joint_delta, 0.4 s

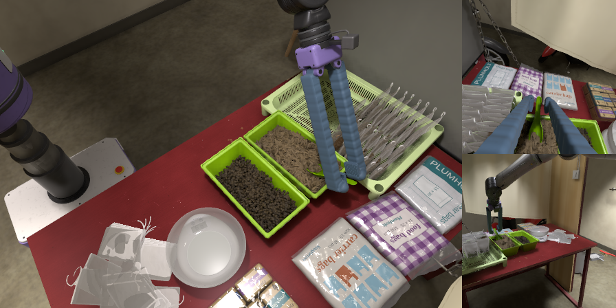R joints 44 78 45 133 -45 -105, 667 -908 116, -12 -60 -79, -99 1 14, 34. Torso joints 272. Camera 272 -1073 774, 28 48 -83, 80 -59 -7

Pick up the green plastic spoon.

R500500500500499499489
